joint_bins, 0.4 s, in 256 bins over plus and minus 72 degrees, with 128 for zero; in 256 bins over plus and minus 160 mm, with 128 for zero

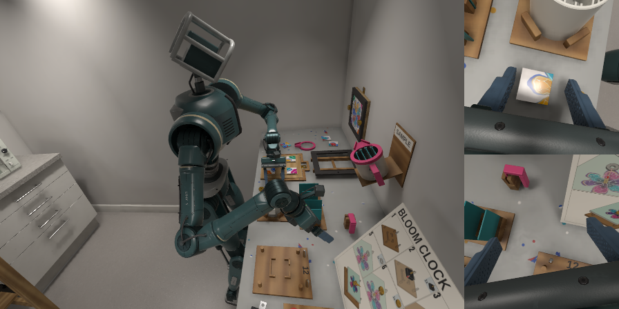R joints -2 45 14 123 -122 85 -8, 432 -342 162, 53 24 -82, 42 -91 0, 110. L joints 50 36 -88 123 -127 58 -3, 286 -15 55, 0 -53 -85, -100 -1 0, 64. Torso joints 487. Base. Camera 353 -852 751, -24 82 -52, 97 18 -16

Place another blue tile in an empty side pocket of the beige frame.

128 128 128 128 128 128 128 255 127 127 128 127 127 127 128 149 128 128 128 128
